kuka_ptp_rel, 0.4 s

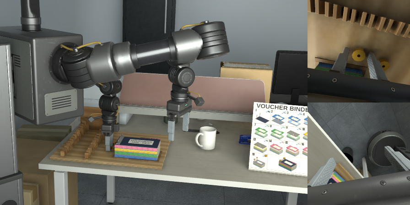R joints 113 49 -120 125 -71 5 56, 432 -330 994, 0 0 -100, -96 -29 0, 110. L joints 80 17 -116 88 -61 -9 109, 497 150 779, 0 0 -100, 79 61 0, 42. Torso joints 775. Base. Camera -626 -1259 1489, 68 68 -27, 71 -70 3

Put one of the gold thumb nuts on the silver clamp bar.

R: PTP_REL {A1 0.02, A2 0.06, A3 -0.01, A4 0.03, A5 0.00, A6 -0.01, A7 -0.02}
L: PTP_REL {A1 -0.01, A2 -0.07, A3 0.00, A4 -0.06, A5 -0.06, A6 0.00, A7 0.03}
L: GRIP(18.6)
